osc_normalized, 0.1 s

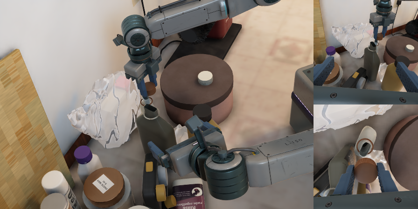R 650 -363 234, 0 0 -100, -82 -58 0, 38. L 661 -29 385, 17 -90 -40, -98 -17 -4, 110. Camera 783 556 1110, -11 -69 -72, -94 30 -15

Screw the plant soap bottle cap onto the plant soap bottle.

[0.006, -0.008, -0.006, 0.000, 0.000, 0.000, 0.49, 0.000, 0.000, 0.000, 0.000, 0.000, 0.000, -1.00]
